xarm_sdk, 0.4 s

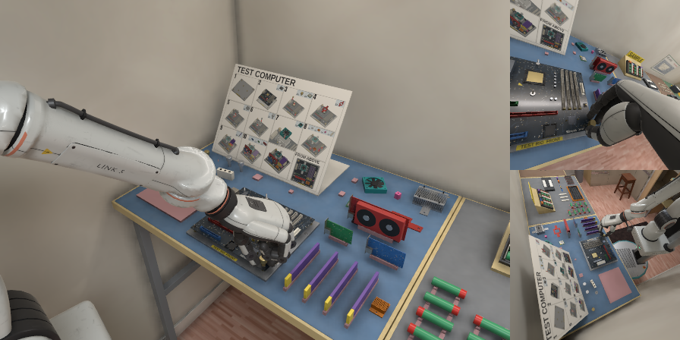R 515 8 50, 0 0 -100, 92 -38 0, 13, tips 21 49 177, 34 84 179, 9 83 178, -14 57 94, -30 55 85. Base. Camera 165 -453 667, 49 67 -56, 79 -61 -4
arm.set_servo_cartesian([515.4, 7.7, 49.8, 179.8, 0.0, 67.6])
arm.set_gripper_position(83)
arm.move_thumb(20.9, 48.9, 177.4)
arm.move_index(33.6, 83.9, 178.7)
arm.move_middle(8.9, 83.1, 178.5)
arm.move_ring(-14.2, 57.1, 93.7)
arm.move_little(-30.1, 55.3, 84.5)
base.move(0.0, 0.0, 0.0)

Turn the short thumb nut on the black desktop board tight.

arm.set_servo_cartesian([515.3, 8.2, 49.5, 180.3, 0.0, 44.0])
arm.set_gripper_position(0)
arm.move_thumb(21.5, 52.3, 176.3)
arm.move_index(33.7, 79.5, 178.3)
arm.move_middle(9.0, 79.7, 178.3)
arm.move_ring(-14.3, 57.2, 93.4)
arm.move_little(-29.7, 55.8, 84.3)
